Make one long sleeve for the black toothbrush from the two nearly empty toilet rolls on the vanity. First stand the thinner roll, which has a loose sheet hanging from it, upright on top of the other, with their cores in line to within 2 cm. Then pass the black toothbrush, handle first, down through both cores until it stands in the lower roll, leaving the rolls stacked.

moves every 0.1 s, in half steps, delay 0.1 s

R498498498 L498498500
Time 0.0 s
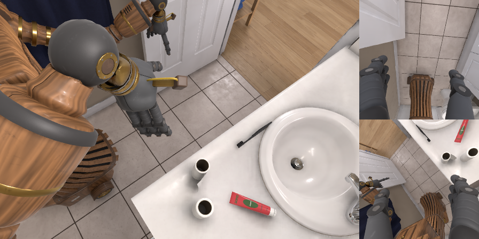C564 R491605314532590529502530405126t500425645i523574647m500574647r477574647e427588233 L483712461500600500559500419126t500576645i523426647m500426647r477426647e410682425

Ri500503499r500503499
Ri500511495r500511495 L500498500
Ri500520489r500520489
R500500500i500519489r500519489
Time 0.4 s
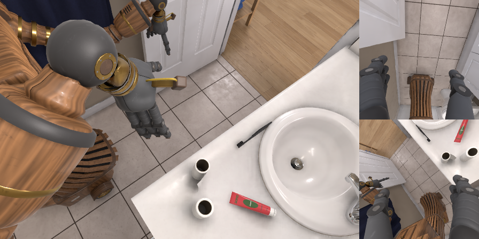C564 R490605313531590529502530405126t500425645i523580644m500574647r477580644e427588233 L483712461500600500559500419126t500576645i523426647m500426647r477426647e410682425

Ri500513491r500513491
Ri500511491r500511491
L500500500
Ri500505496r500505496
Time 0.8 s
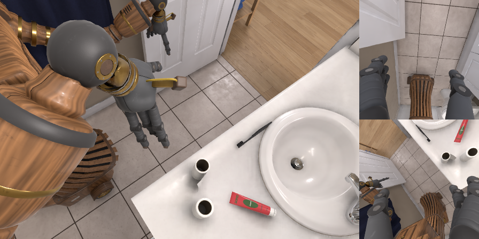C564 R490605313531590529502530405126t500424645i523599632m500574647r477599632e427588233 L483712461500600500559500419126t500576645i523426647m500426647r477426647e410681425

Rt500501500m500499500
R505500495498504498500t500509500m500491500
R519502489493512497500t500512500m500488500
R532506483489518496500t500511499m500489499
R541508478487524494500t500509499m500490499
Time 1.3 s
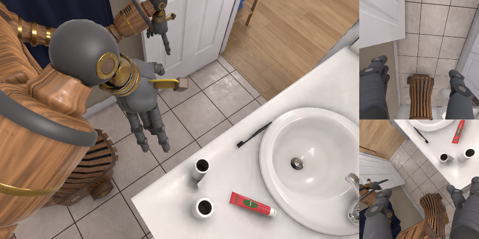C564 R492605312534591526499528404115t500432646i523602629m500565647r477602629e427587233 L483712461500600500559500419126t500576645i523426647m500426647r477426647e410681425

R546508473485528492500t500507500m500489500
R548508471483528492500t500506500m500490500
R548508471483528492500t500506500m500495500
R548508473483528492500t500507500m500496500
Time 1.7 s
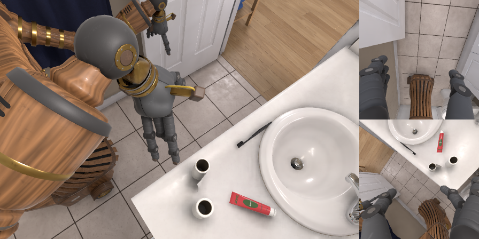C564 R503607306541591508480517403093t500441645i523602629m500552647r477602629e428582237 L483712461500600500559500419126t500576645i523426647m500426647r477426647e410681425

R550508472482528491500t500502500
R550510472484528490500t500505501i500498502m500485500r500498502
R546510473485528492500t500501500i500501500m500499500r500501500
R543508473485526492500t500504499
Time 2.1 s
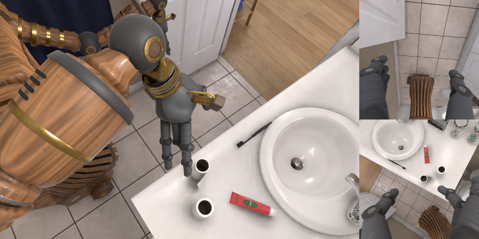C564 R514609299546588487460507408082t500446646i523602630m500545647r477602630e432576244 L483712461500600500559500419126t500576645i523426647m500426647r477426647e410681425

R535506479487522492500
R524504484489516494500
R515502490493510497500
R507502495t500501500
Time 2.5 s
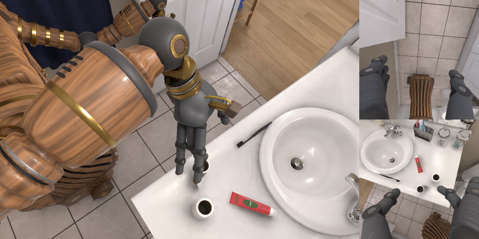C564 R522611294547583470446500416080t500450645i523601630m500547647r477601630e436572250 L482712461500600500559500420126t500576645i523426647m500426647r477426647e410681425

R502500498 L500500498
R498498498
hold
hold
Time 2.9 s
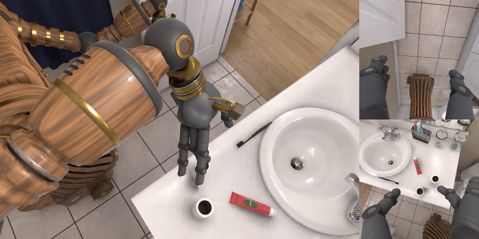C564 R523611293546583469444500417080t500450645i523601630m500547647r477601630e437571250 L483712461500600500559500419126t500576645i523426647m500426647r477426647e410681424

L498500502
R500500502
hold
R498498500
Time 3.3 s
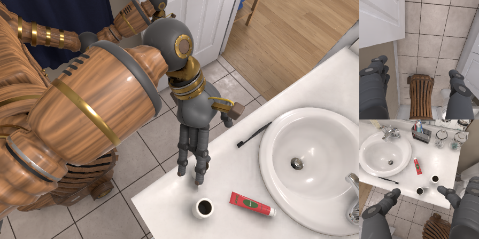C564 R523611293546583469444500417080t500450645i523601630m500547647r477601630e437571250 L483712461500600500559500419126t500576645i523426647m500426647r477426647e410682425

L500498500
hold
L500500500
R500506500e500508498 L500506500e500508500
R498516500e500518498 L500516500e500518500
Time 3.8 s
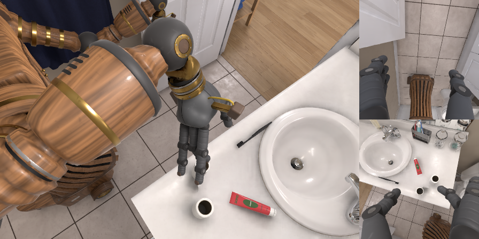C564 R523611293546583469444500417080t500450645i523601630m500547647r477601630e437571250 L483712461500600500559500419126t500576645i523426647m500426647r477426647e410681425

R500526500e500528500 L500526500e500528500
R500536500e500536500 L500534500e500536500
R500544500e502544498 L500544500e498544498
R500552500e505550493 L500552500e498546498
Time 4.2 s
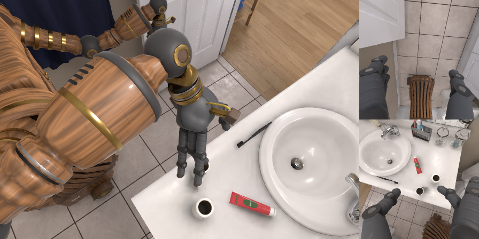C564 R523617293546583469445500417080t500450645i523601630m500548647r477601630e437577250 L483718461500600500559500419126t500576645i523426647m500426647r477426647e410687425

R500546500e503546495 L498548500e498544498
R500538498e500540498 L500540500e500540498
R498538500e500540500 L500536500e500540500
R498540500e500540500 L500538498e500542500
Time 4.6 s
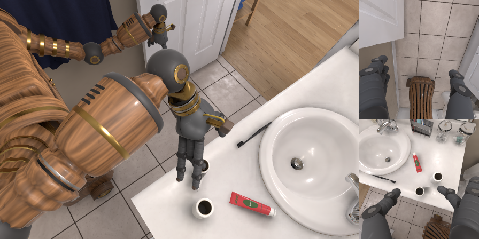C564 R523628293546583469445500417080t500450645i523601630m500548647r477601630e437587249 L483729461500600500559500419126t500576645i523426647m500426647r477426647e410697424

R500540500e500540500 L500540498e500542498
R500538500e498538500 L500538500e500540500
R498538500e498540500 L500538500e500540500
R498538500e500540500 L498540500e500542500
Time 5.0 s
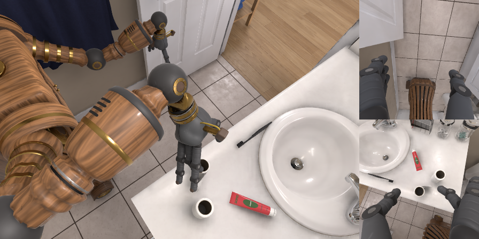C564 R523637293546583469444500417080t500450645i523601630m500548647r477601630e437597249 L483738461500600500559500419126t500576645i523426647m500426647r477426647e410706424

R500540500e500540498 L498540500e500542500
R500540500e500540500 L500538500e500540500
R500538500e498540500 L500538500e500540500
R498538500e498540500 L500538500e500540500
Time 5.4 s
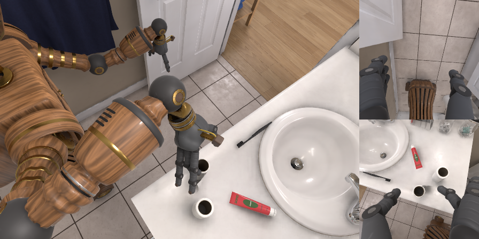C564 R523646293546583469445500417080t500450645i523601630m500548647r477601630e437606249 L483747461500600500559500419126t500576645i523426647m500426647r477426647e410715424

R498540500e500542498 L500540500e500540500
R500540498e500542498 L500540500e500540500
R500538498e500540500 L500540500e500542500
R500534500e496536503 L500534500e500540500
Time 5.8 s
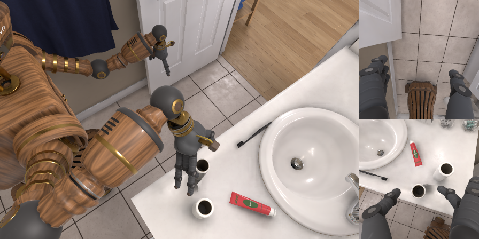C564 R523655293546583469444500417080t500450645i523601630m500548647r477601630e437615249 L483756461500600500559500419126t500576645i523426647m500426647r477426647e410724424

R500526500e493530507 L500524500e502536502
R498514500e495518505 L500514500
R498504500
hold
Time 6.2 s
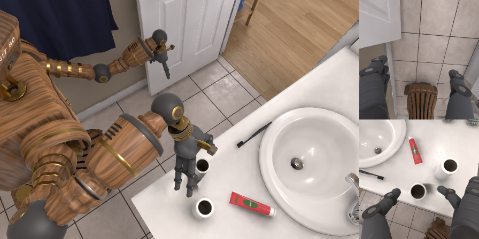C564 R523661293546583469444500417080t500450645i523601630m500548647r477601630e436621250 L483762461500600500559500419126t500576645i523426647m500426647r477426647e410732425

hold
hold
hold
R499516504t500505500m500495500 L498500500
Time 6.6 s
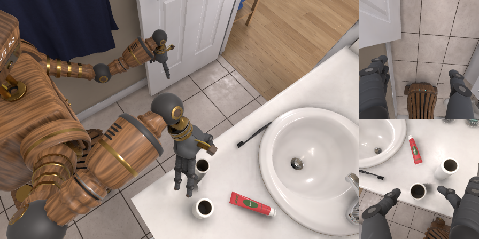C564 R523661293546583469444500417080t500450645i523601630m500548647r477601630e436621250 L483762461500600500559500419126t500576645i523426647m500426647r477426647e410731425

R497534509
R499544508m500495500
R501548504t500503500m500495500
R500540500
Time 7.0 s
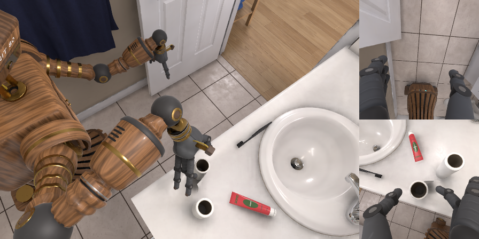C564 R523667295546583469444500417072t500454645i523601630m500543647r477601630e439624249 L483762461500600500559500419126t500576645i523426647m500426647r477426647e410732425

R500528500t500504500
R498514500t500503500i500501499m500495500r500501499
Rt500508500i500499501m500487499r500499501
R498500500t500502500i500501499m500498500r500501499
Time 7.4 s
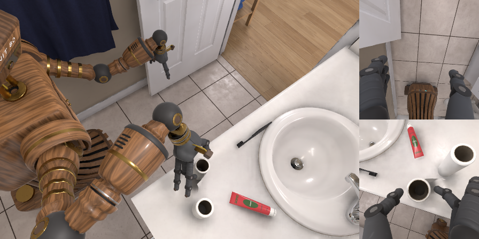C564 R523674295546583469444500417064t500457645i523601631m500539647r477601631e443630245 L483762461500600500559500419126t500576645i523426647m500426647r477426647e410732424

R501500504i500502498m500504500r500502498
hold
R500498500i500503497r500503497
Rm500502500
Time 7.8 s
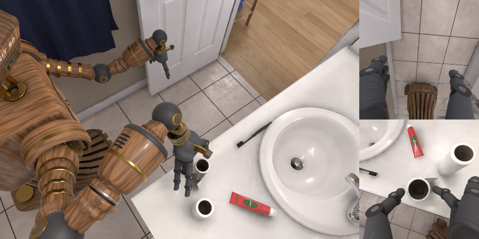C564 R523674295546583469444500417060t500460645i523600631m500537646r477600631e443629246 L483762461500600500559500419126t500576645i523426647m500426647r477426647e410732425

hold
R499500496
R499500492 L502500498
hold
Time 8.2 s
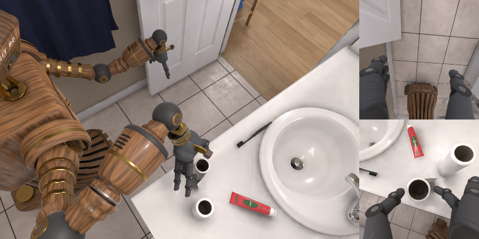C564 R523674295546583469445500417062t500459645i523600631m500539646r477600631e443630245 L483762461500600500559500419126t500576645i523426647m500426647r477426647e410732425

hold
R498500502
hold
Rt500505500i500502498m500495500r500502498
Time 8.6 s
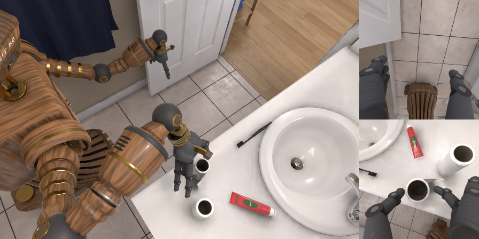C564 R523674294546583469444500417062t500459645i523600631m500539646r477600631e443631245 L483762461500600500559500419126t500576645i523426647m500426647r477426647e410731425

hold
Rt500505500m500495500
Rt500505500m500495500
Rt500505500m500495500
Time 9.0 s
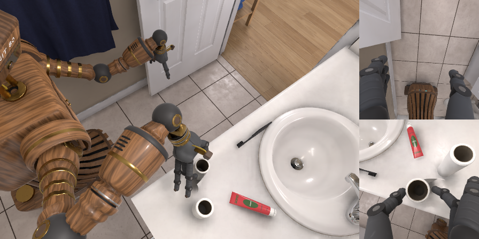C564 R523674294546583469444500417053t500464645i523600632m500534646r477600632e443631245 L483762461500600500559500419126t500576645i523426647m500426647r477426647e410731425

Rt500505500m500495500
Rt500501500m500495500
Rt500502499m500496499
Rt500506499i500499500m500491498r500499500
Rt500507499i500496504m500491498r500496504
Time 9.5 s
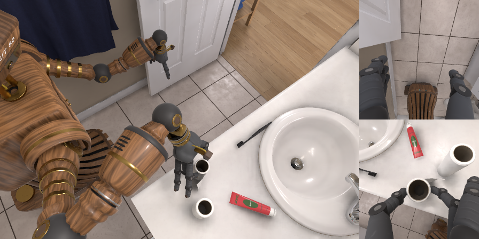C564 R523674294546583469444500417047t500466645i523600632m500531647r477600632e443631245 L483762461500600500559500419126t500576645i523426647m500426647r477426647e410731425

Rt500508499i500494505m500491498r500494505
R498498498i500495504m500490498r500495504
R500486500i500495504r500495504 L498498500
R500462500r500496503 L500500500
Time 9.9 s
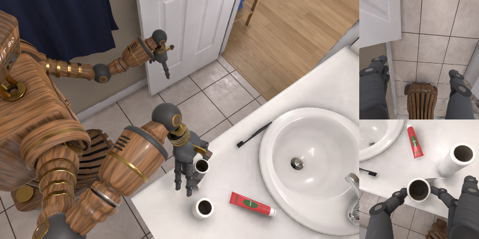C564 R523674294546583469445500417044t500468645i523594637m500530646r477594637e443631245 L482762461500600500559500420126t500576645i523426647m500426647r477426647e410731425

R499436490500498498500i500497502 L500500500
R502418475501492496500
R505412463503488495500 L500498498
R501412455505486495500i500498501r500499501
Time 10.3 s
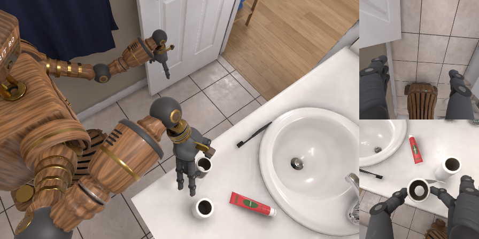C564 R523661292548582470447501415043t500468645i523589640m500529646r477590639e437625247 L483762461500600500559500419126t500576645i523426647m500426647r477426647e410731425

R499412450505486493500
R495418442503486493500
R496436432500490498500t500507499i500497502m500490498
R498462421494494503500
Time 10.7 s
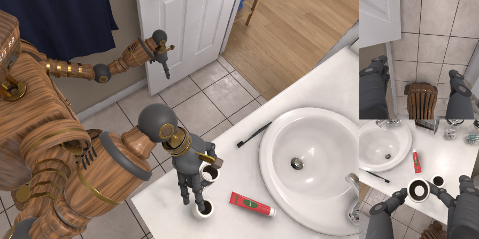C564 R523642281555581479456506410042t500469645i523587641m500529646r477589640e431628242 L483762461500600500559500419126t500576645i523426647m500426647r477426647e410732424

R501488427493496505500
R502504443495498507500
R501508465497500507500i500501499
R500504488
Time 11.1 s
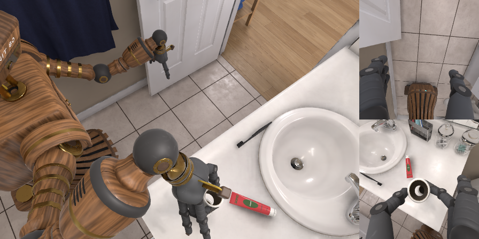C564 R523638265552583479460502408042t500469645i523585643m500528646r477589640e433635236 L483762461500600500559500419126t500576645i523426647m500426647r477426647e410732425

Ri500500499
Ri500498501m500490498
Ri500496502
R500500498498500500500i500495502
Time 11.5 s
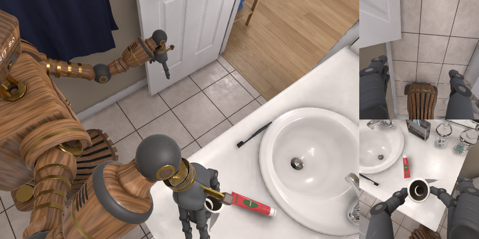C564 R523638264551583478460500408042t500469645i523584642m500528646r477589640e434636236 L483762461500600500559500419126t500576645i523426647m500426647r477426647e410732424

hold
Ri500497501
hold
hold
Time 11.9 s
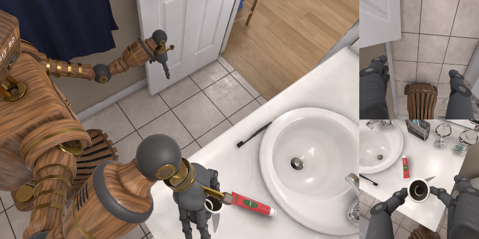C564 R523639264551583477460500408041t500469645i523579644m500528646r477589640e434636236 L483762461500600500559500419126t500576645i523426647m500426647r477426647e410732424

hold
hold
R500512500
R502524500498500500500
R502528500
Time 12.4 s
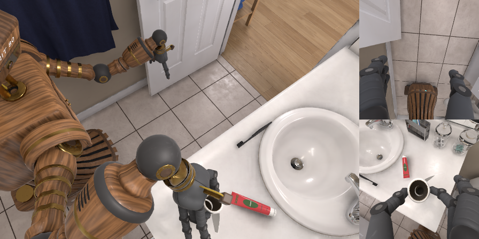C564 R523640264551583477460499408041t500469645i523579645m500528646r477589640e434638235 L483762461500600500559500419126t500576645i523426647m500426647r477426647e410732424

R500524500
R498518500
R498512500
R500506500
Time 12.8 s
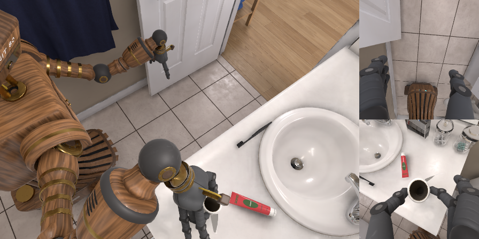C564 R523645264551583477460499408041t500469645i523579645m500528646r477589640e438645233 L483762461500600500559500419126t500576645i523426647m500426647r477426647e410732424

R500502500
hold
hold
hold
